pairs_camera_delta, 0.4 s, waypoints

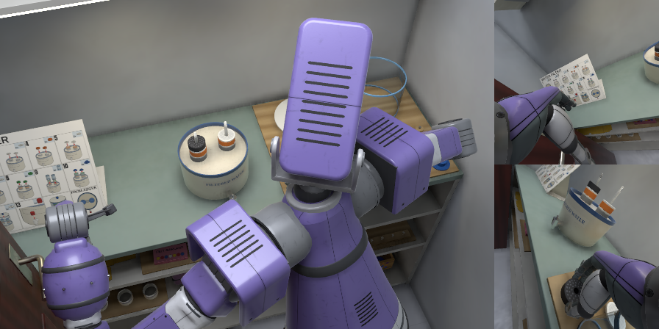R 165 83 1567, 4 63 78, -82 -42 38, 43, tips 15 18 124, 24 76 126, 6 77 125, -10 40 63. L -380 158 1164, 3 63 78, 61 61 -51, 96, tips 15 12 123, 21 -106 124, 4 -106 125, -13 -107 122. Base. Camera 1307, -3 -63 -78

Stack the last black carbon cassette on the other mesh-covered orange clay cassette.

R: position x=-22 y=-42 z=-36 grip=-15 thumb thumb_x=+1 thumb_y=+17 thumb_z=-3 index index_x=-1 index_y=-10 index_z=-2 middle middle_x=+0 middle_y=-10 middle_z=-2 ring ring_x=+0 ring_y=+0 ring_z=-5 | L: position x=+0 y=+0 z=+0
